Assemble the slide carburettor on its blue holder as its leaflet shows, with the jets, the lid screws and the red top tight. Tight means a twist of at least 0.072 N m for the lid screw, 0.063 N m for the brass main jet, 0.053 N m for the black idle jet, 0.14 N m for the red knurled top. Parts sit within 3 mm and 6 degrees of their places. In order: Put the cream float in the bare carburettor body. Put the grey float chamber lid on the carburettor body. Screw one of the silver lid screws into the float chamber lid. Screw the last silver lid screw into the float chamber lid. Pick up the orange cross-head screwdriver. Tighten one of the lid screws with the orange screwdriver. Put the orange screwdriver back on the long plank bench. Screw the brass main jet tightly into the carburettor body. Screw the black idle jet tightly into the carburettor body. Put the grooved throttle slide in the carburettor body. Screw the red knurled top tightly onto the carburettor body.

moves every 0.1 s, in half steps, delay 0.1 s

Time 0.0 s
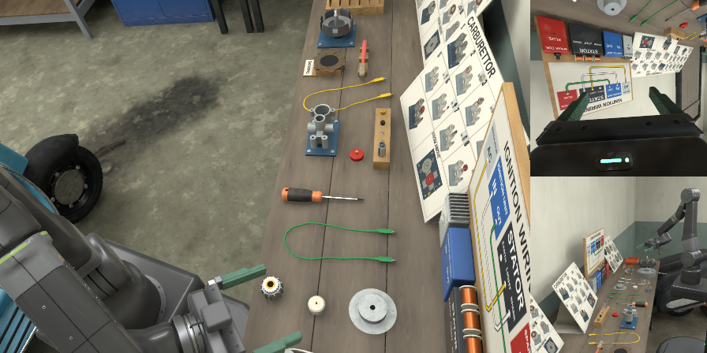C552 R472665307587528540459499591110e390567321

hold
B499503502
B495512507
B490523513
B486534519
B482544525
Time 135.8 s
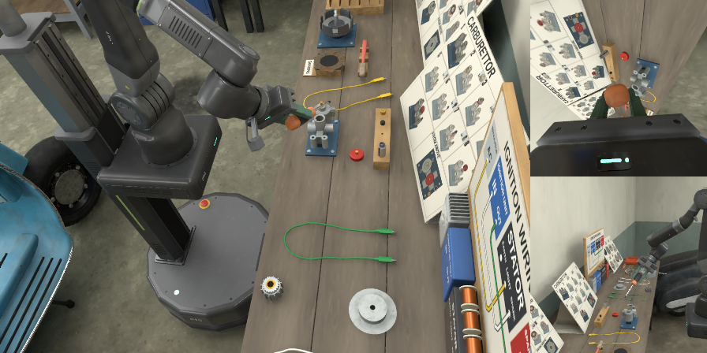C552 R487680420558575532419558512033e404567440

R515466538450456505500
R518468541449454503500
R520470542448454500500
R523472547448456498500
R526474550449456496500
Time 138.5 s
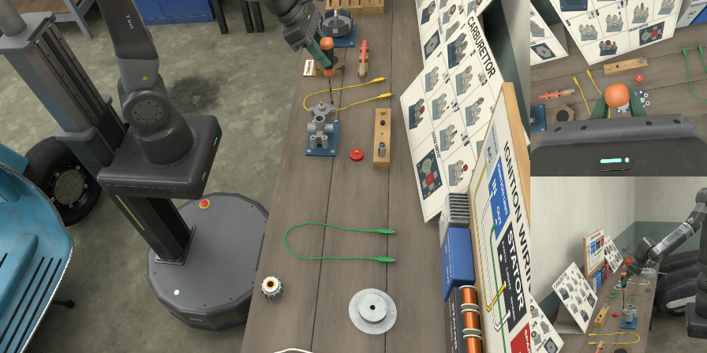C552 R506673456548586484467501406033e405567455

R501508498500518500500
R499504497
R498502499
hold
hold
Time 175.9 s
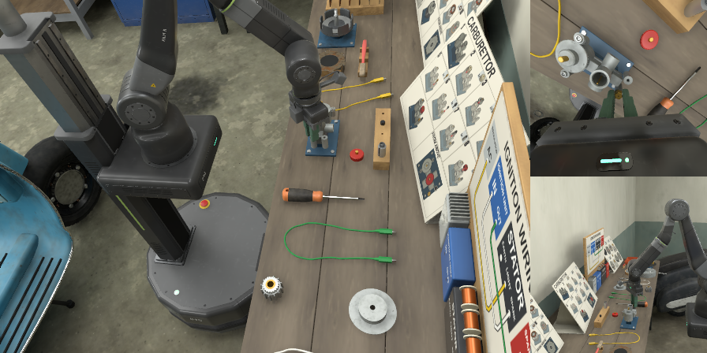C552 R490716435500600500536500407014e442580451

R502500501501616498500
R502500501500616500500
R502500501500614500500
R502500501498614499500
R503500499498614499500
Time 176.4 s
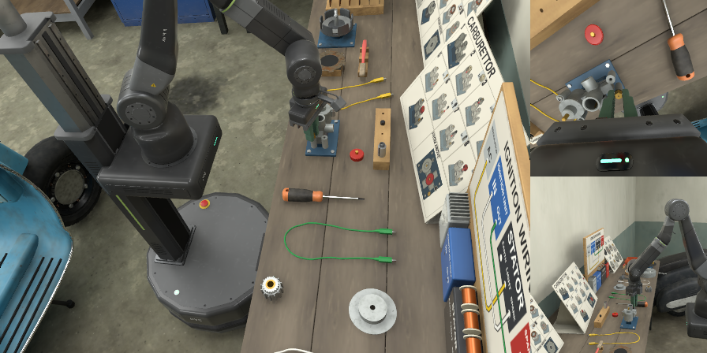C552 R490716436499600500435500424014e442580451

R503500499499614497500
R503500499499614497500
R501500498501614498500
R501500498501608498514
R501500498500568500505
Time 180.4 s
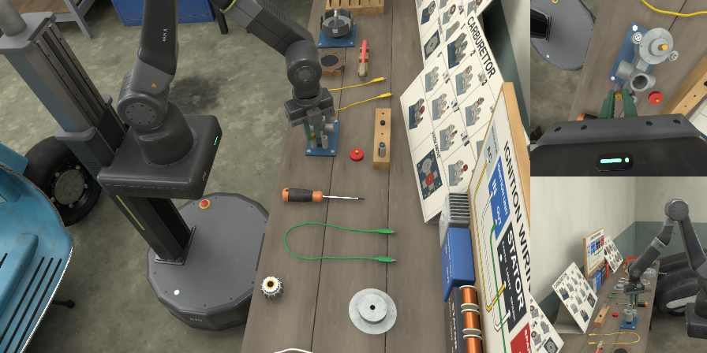C552 R491716435500600500598500520014e442580451

R500500500500614500500
R502500501500614500500
R502500501500614500500
R502500501500614500500
R502500501499614497500
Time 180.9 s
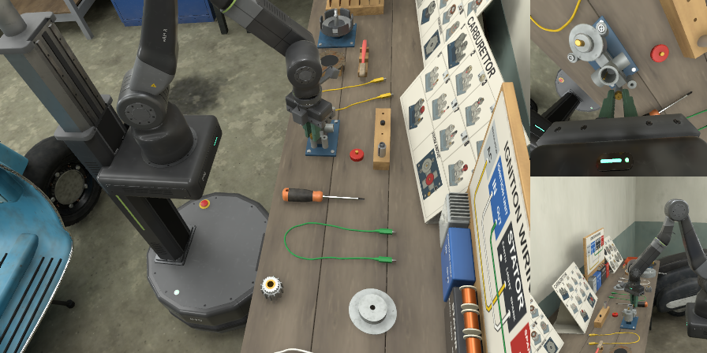C552 R490716435499600500564501423014e443580451

R502500501499614497500
R502500501500614500500
R502500501500614500500
R500500500501614498500
R502500501501612498500
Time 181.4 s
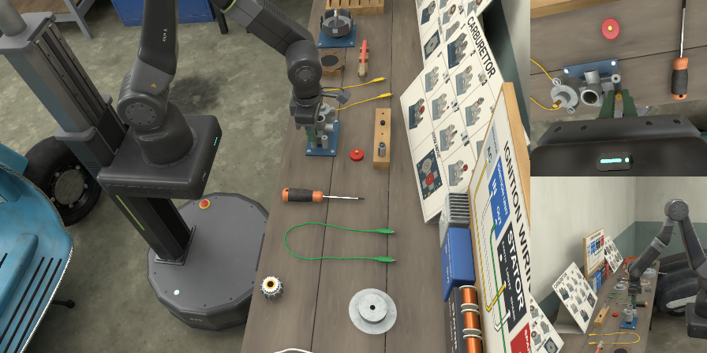C552 R490716435499600500463499407014e443580451

R500500500500612500500
R500500500500614500500
R500500500498614499500
R500500500498614499500
R500500500501614498500
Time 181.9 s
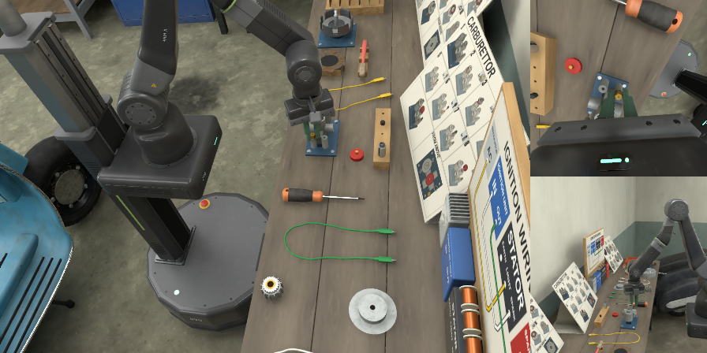C552 R491716435499600500401499488014e443580451

R500500500501606498515
R500500500500566500507
hold
R500500500
hold
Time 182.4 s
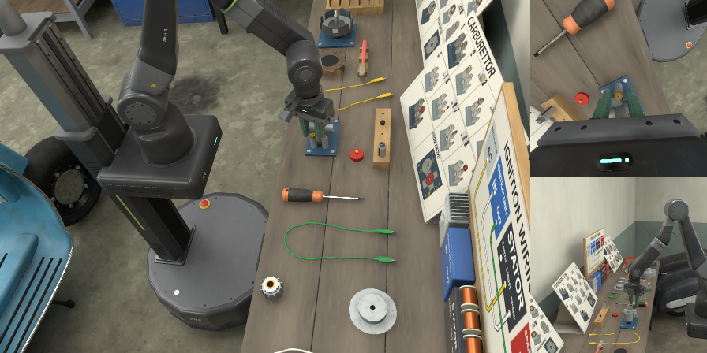C552 R491716436499600500418499557026e443580451

hold
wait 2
R498486499
R502472501500496500500
R523460507501476498500
R548458513500450500505
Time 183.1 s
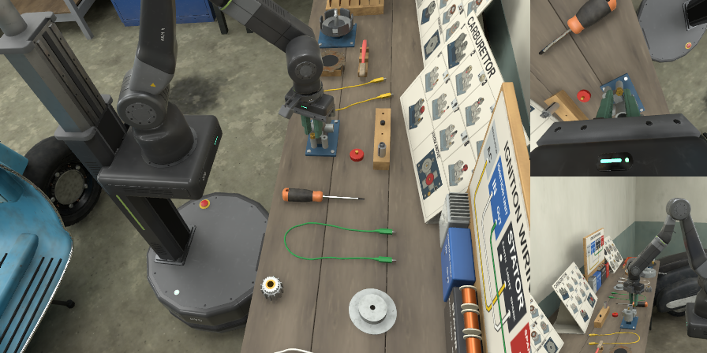C552 R492712436500600500416500554019e440579451

R570466518500426500500
R581478522500408500500
R579490521500402500500
R576498520500400500505
R574506519500400500497
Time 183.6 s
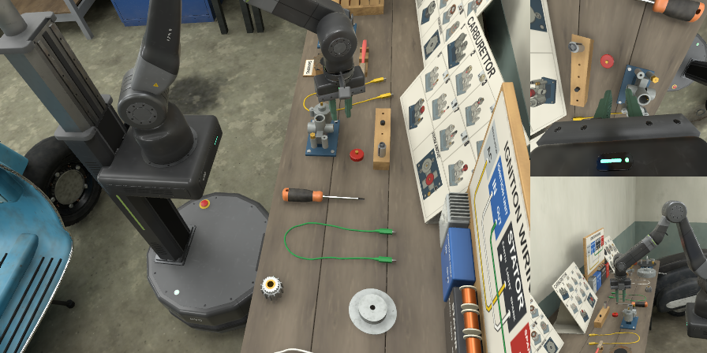C552 R512706441500600500402500479024e445582453

R574512519501400498500
R576520520501402498500
R574530519500404500507
R564544516500418500500
R548550513501438498500
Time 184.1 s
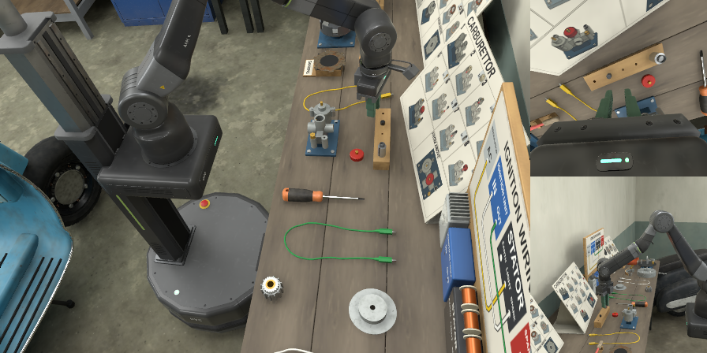C552 R533712446499600500458499409021e460593456

R525540508501464498500
R508524502501486498500
R500510500
hold
hold
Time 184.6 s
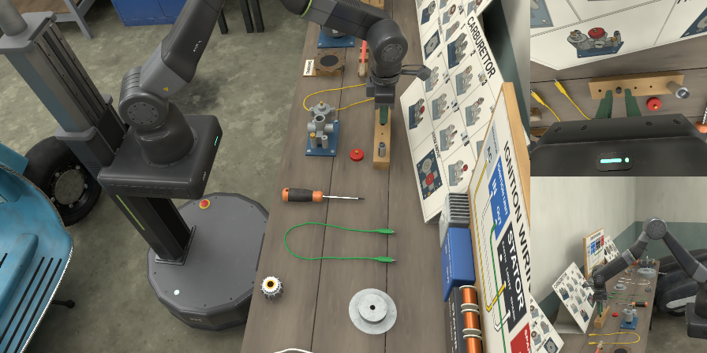C552 R538720447500600500480500402021e468601457

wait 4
R496510499500504500500
R496522499500508500500
R498524499
R498520499500502500500
hold
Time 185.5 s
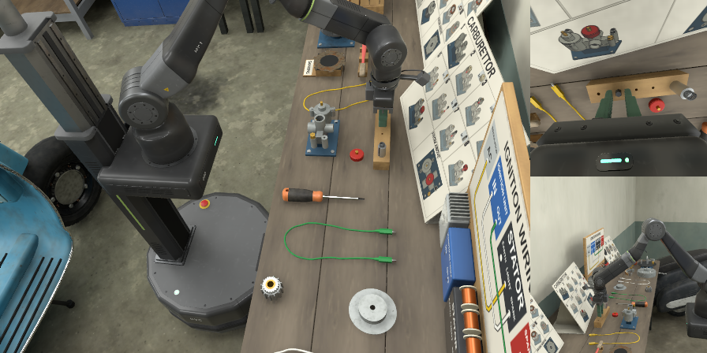C552 R538724447500600500476500403021e470602457

R498502499
hold
R498498499500500500479
hold
hold
hold
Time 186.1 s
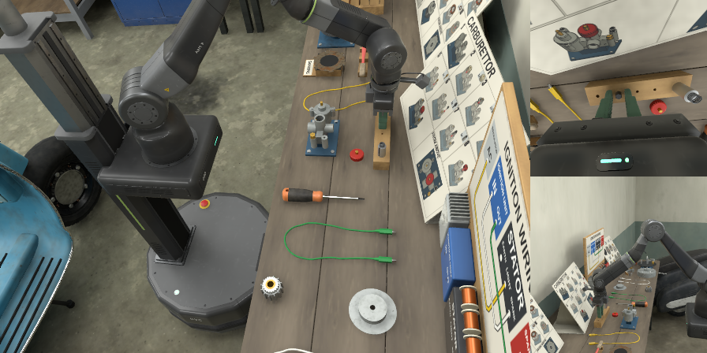C552 R538725447500600500475500403018e471603457

hold
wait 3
R498490499
R498478499
R498468499
R495462496500494500500
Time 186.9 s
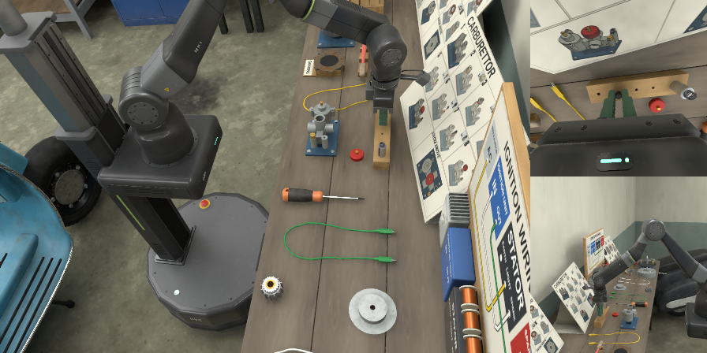C552 R538722447500600500475500403011e470602457

R482454492500462500500
R466452487500430500500
R456460486500414500500
R454472486500408500500
R457482484500406500500
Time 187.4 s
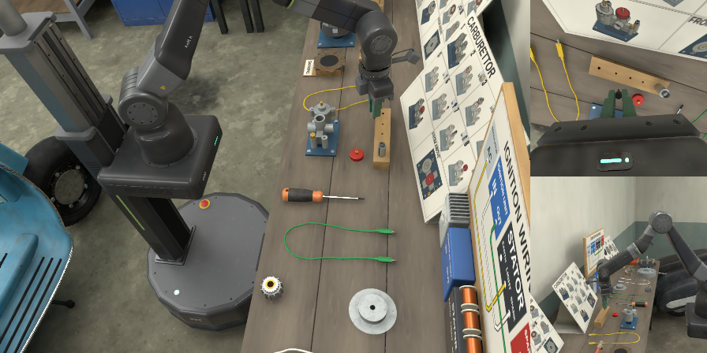C552 R530712445500600500528500404011e461594456

R459486485500406500500
R458488487499406502500
R458490487499406502500
R458492487500406500500
R461494485500406500500
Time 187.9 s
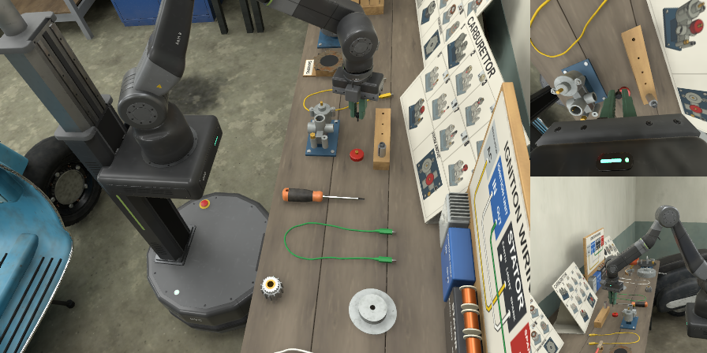C552 R519709441500600500592500462011e454587454

R459496485500406500500
R457496484500406500500
R454496486500408500500
R452498485500408500500
R447502483500408500500
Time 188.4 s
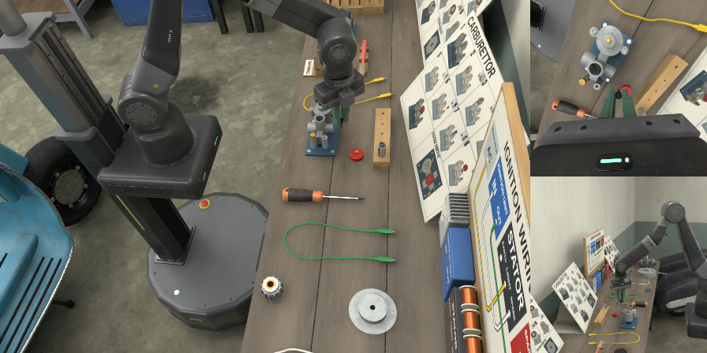C552 R508708437500600500588500547011e447582452

R445504481500416500500
R459508485500442500500
R475512492500470500500
R490508499500488500500
R496502499500496500500
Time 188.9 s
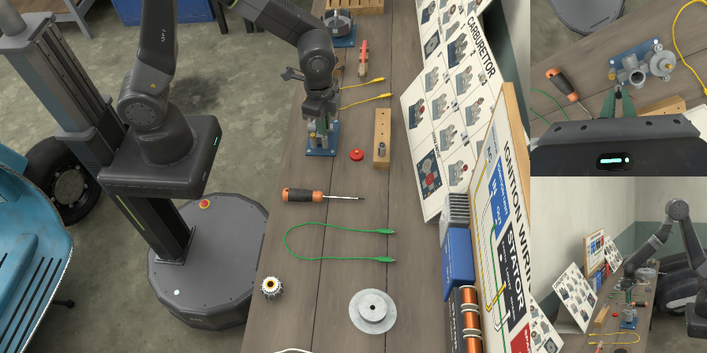C552 R498710434500600500550500586011e442579450

hold
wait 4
R499500502
R499504502
R497508501
R497510501
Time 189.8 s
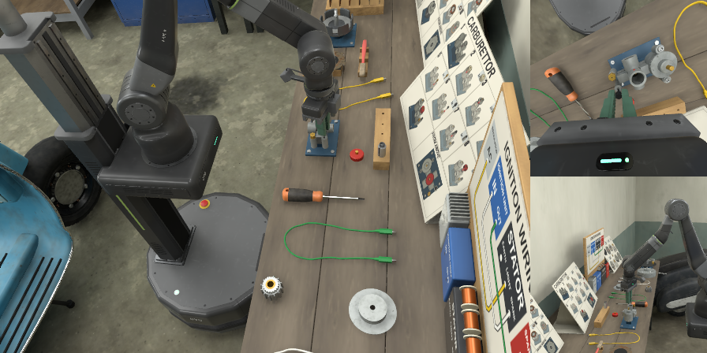C552 R498711434500600500550500587011e442580450

R498510499
R498510499
R498514499
R498512499
R497508501
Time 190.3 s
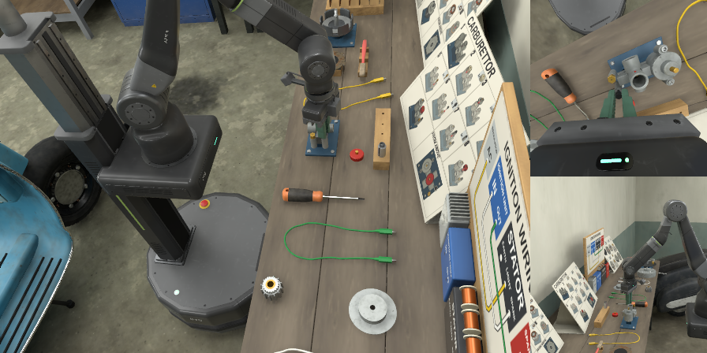C552 R498714434500600500550500587011e444581450

R497508501
R498506499
hold
hold
R499502502500548500500
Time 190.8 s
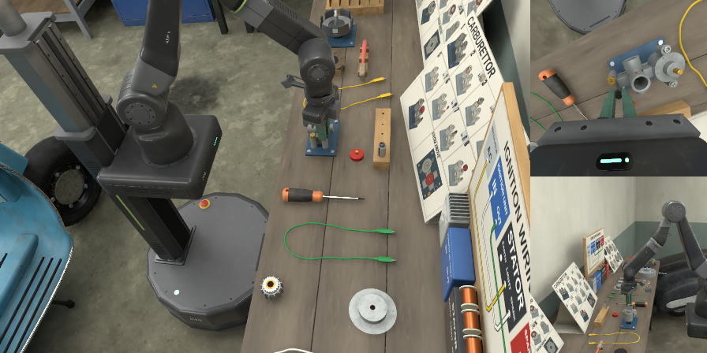C552 R498715434500600500550500587011e446582450

R499502502500596500500
R499502502500614500500
R500502500500616500500
R500502500500616500500
R500502500500616500500
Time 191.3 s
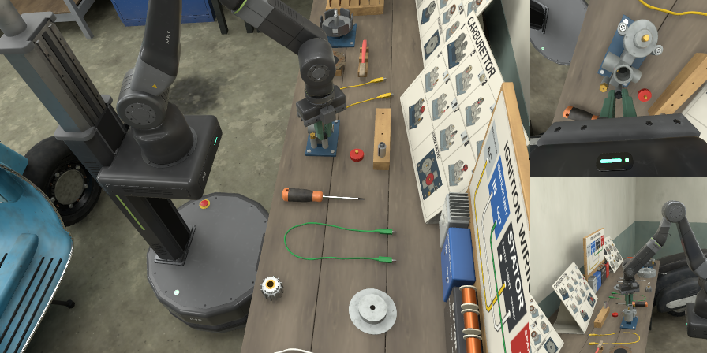C552 R498715434500600500596500526011e446582450

R500502500500616500500
R500502500500618500500
R500502500500618500500
R498502499500616500500
R498502499500616500500
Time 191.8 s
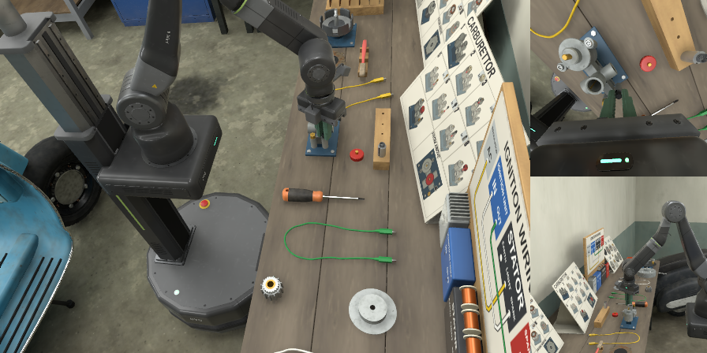C552 R498715434500600500568500426011e446582450

R498502499500616500500
R498502499500616500500
R498502499500616500500
R498504499500618500500
R497504501500618500500
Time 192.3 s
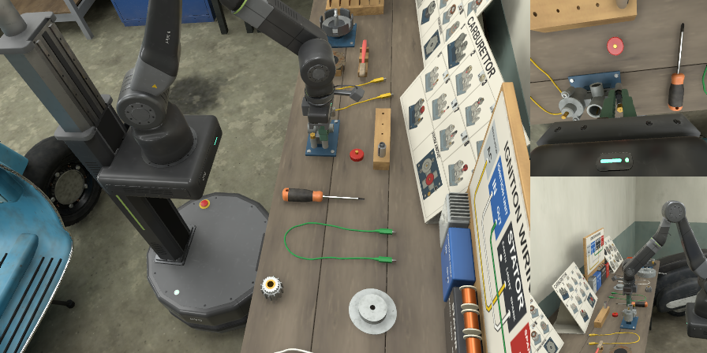C552 R498715434500600500467500406011e446582450

R497504501500616500500
R497504501500616500500
R497504501500616500500
R497504501500616500500
R497504501500618500500
